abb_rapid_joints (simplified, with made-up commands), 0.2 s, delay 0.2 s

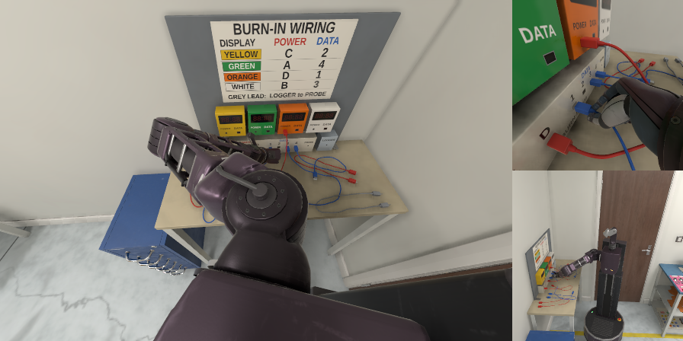R joints 80 29 137 104 14 -17 -40, 111 -613 43, 17 -62 -77, -96 -27 0, 1, tips 13 30 105, 13 49 106, 5 37 62, -8 34 55, -18 33 50. Torso joints 694. Base. Head -78 52. Camera 66 -76 608, 13 -60 -79, -98 -21 0
MoveAbsJ [79.9,29.3,136.8,104.3,13.9,-17.0,-39.9], v10, fine, tool0;
g_MoveTo 0.6;
Set_thumb [12.8,29.8,104.6];
Set_index [13.3,49.5,105.6];
Set_middle [5.3,36.7,62.1];
Set_ring [-8.5,33.9,55.1];
Set_little [-18.1,33.3,50.2];
Set_torso [693.9];
Set_base [0.0,0.0,0.0];
Set_head [-77.9,52.1];

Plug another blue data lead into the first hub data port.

MoveAbsJ [79.4,29.8,136.6,102.8,13.8,-16.4,-39.9], v30, fine, tool0;
g_MoveTo 0.9;
Set_thumb [12.7,30.1,104.7];
Set_index [13.3,48.3,105.7];
Set_middle [5.1,35.9,61.6];
Set_ring [-8.5,33.9,55.0];
Set_little [-18.1,32.3,50.2];
